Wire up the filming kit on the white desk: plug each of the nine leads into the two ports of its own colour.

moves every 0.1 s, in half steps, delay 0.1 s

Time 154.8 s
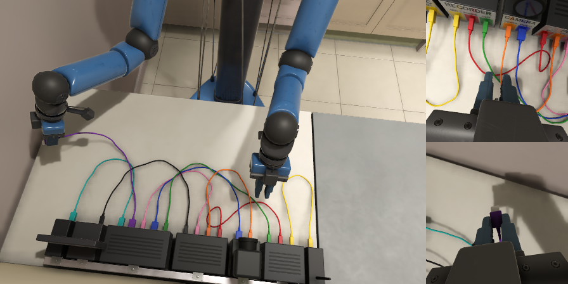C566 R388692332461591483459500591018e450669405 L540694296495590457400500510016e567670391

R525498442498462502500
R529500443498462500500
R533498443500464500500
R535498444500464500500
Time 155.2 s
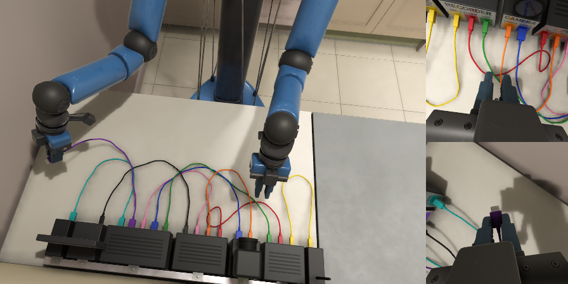C566 R394692319468590472434500575018e450667401 L540694296495590457400500510016e567670391

R539498442500462500500
R541500442498462500500
R543500441498464500500
R545502441500464500500
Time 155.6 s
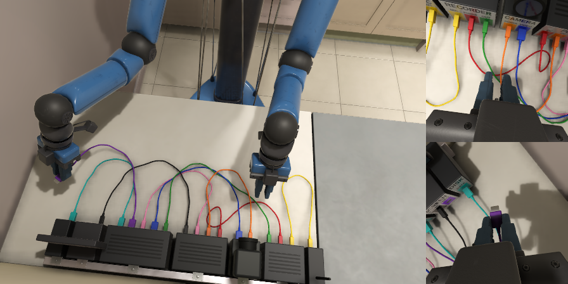C566 R403692306477590464415500553018e450664396 L540694296495590457400500510016e567670391

R547512441500462500500
R547526443498462500500
R544546447498464500500
R539560454500466500500
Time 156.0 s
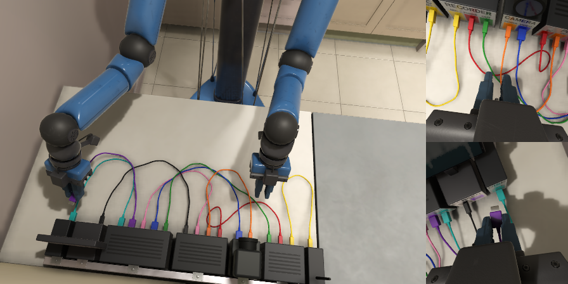C566 R413696292488590458404500527018e451659389 L540694296495590457400500510016e567670391

R526566469500474500500
R514562483498484500500
R507548495
R502530500
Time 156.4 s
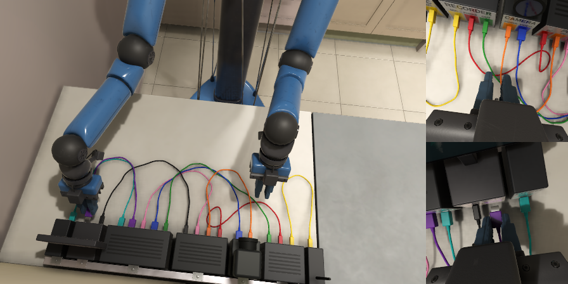C566 R418710286495590457401500510018e451656385 L540694296495590457400500510016e567670391

R500512502500500500500
hold
hold
R498500496
R499502494
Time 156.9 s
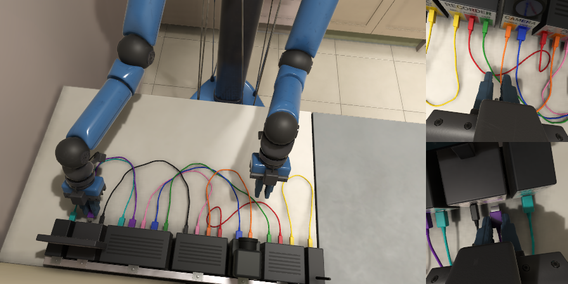C566 R418713286496590457400500510018e451656385 L540694296495590457400500510016e567670391

R499500492
R499500490
R500500486
R498498482
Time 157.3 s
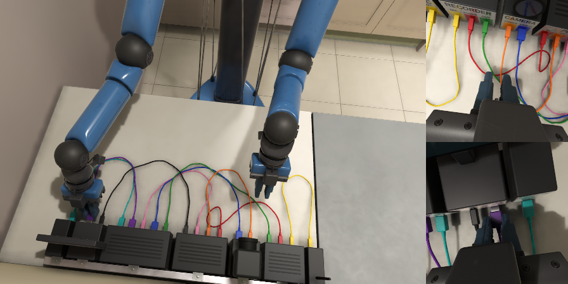C566 R418713284496590457400500510018e450654383 L540694296495590457400500510016e567670391

R497498473
R493502471
R495502475
R496502483
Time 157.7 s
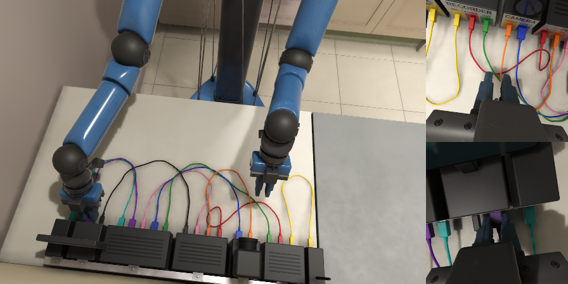C566 R418713282496591458400500510018e449649379 L540693297495590457400500510016e567670391

R496502496
R497502506
R499502508
hold
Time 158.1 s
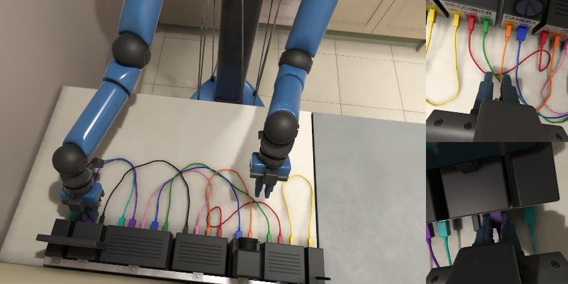C566 R418713282496590457400500509018e450651381 L540694296496590457400500510016e567670391

hold
hold
R500498502500500500500 B500500500
hold
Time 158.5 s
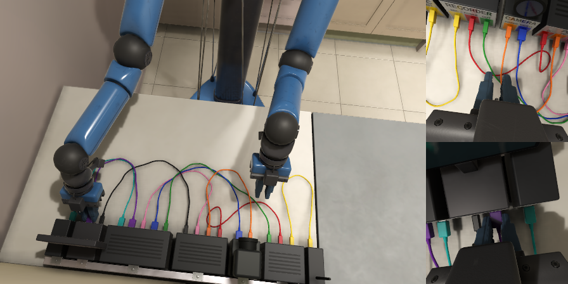C566 R418713282495590456400500510018e450652382 L540694296495590457400500510016e567670391

hold
hold
R500498502500500500510
R500498502500500500506
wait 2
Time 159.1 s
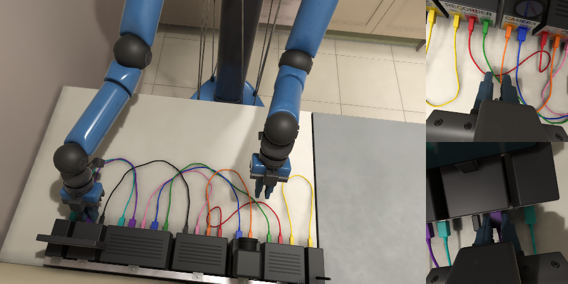C566 R418713282496590456400500510018e450652382 L540694296495590457400500510016e567670391

hold
hold
L500500500500500500540
R500482502502500500500 L500500500500500500540
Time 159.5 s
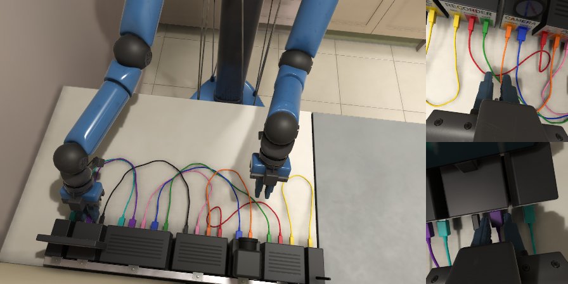C566 R418713282495590456400500510024e450652382 L540694296495590457400500510016e567670391

R500458504 L500498500500500500540
R501442510 L500498500500500500540
R502438520500500498540 L502498502500500500540
R503440541500500498540 L502500502500500500540
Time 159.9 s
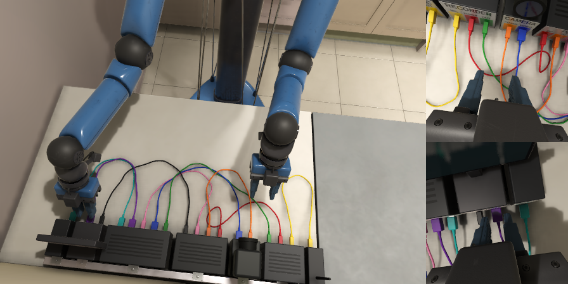C566 R418703284496590457400500510024e450653383 L540694295495590457400500510050e567670391

R507448565500500500540 L500500502500500500538
R509468582500500500540
R508488587500500500540
R506498569502500500534
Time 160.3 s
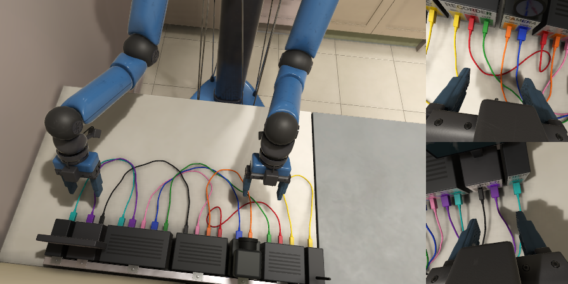C566 R419694299496590457400500510068e452662392 L540694296495590457400500510091e567670391

R505500545
R501502522 L500500498
hold
hold
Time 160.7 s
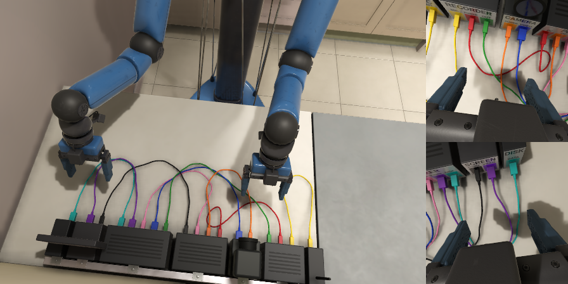C566 R420694307496590457400500510094e454668401 L540694296495590457400500510094e567670391

hold
hold
hold
hold
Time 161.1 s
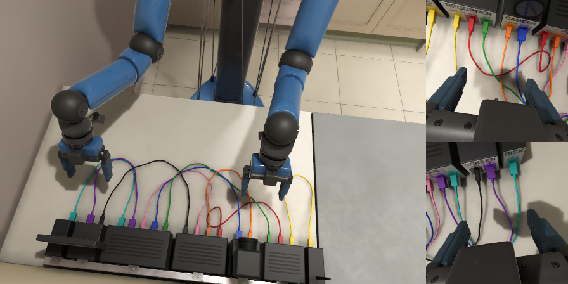C566 R420694307496590458400500510094e454668400 L540694296496590457400500510094e567670391

hold
hold
hold
hold
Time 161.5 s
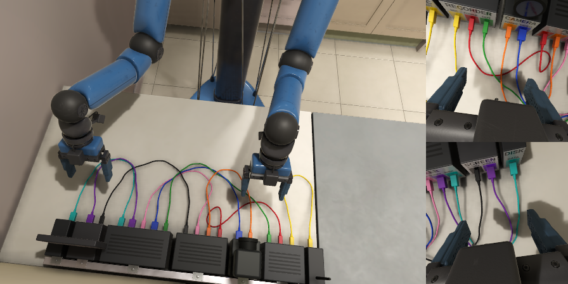C566 R420694307496590458400500510094e454668400 L540694296496590457400500510094e567670391

hold
hold
hold
hold
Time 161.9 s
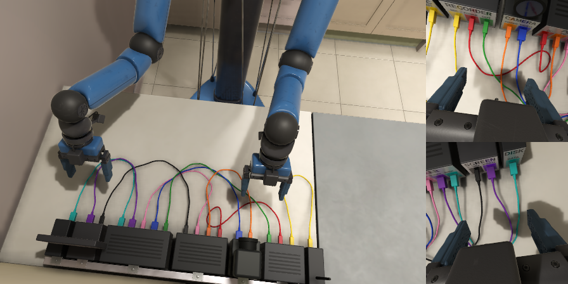C566 R420694307496590458400500510094e454668400 L540694296496590457400500510094e567670391

done
